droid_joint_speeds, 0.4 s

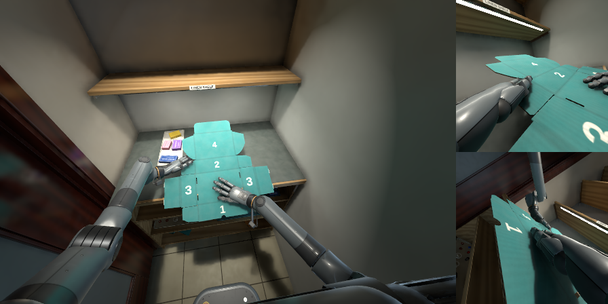R joints 0 23 -28 92 83 -20 -85, 535 -72 800, 54 29 -79, 40 74 54, 32, tips 60 102 74, 34 145 94, 6 156 98, -22 146 94. L joints 35 19 -7 47 91 -57 -58, 665 137 858, 2 -60 -80, -75 52 -41, 28, tips 58 -103 74, 33 -142 97, 6 -152 101, -22 -144 97. Torso joints 766. Base. Camera 130 -12 1524, 71 -9 -70, -13 -99 0

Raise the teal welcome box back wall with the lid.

[-0.03, -0.15, 0.08, 0.12, -1.05, -0.58, 1.34, 0.82, 0.000, 0.000, 0.000, 0.000, -0.003, 0.002, 0.000, 0.000, 0.000, 0.000, 0.000, 0.000, 0.03, -0.02, 0.00, -0.10, -0.01, 0.02, -0.09, 0.71, -0.003, 0.000, 0.000, 0.000, 0.004, 0.007, 0.000, 0.000, 0.000, 0.000, 0.000, 0.000, 0.000, 0.000, 0.000, 0.000]
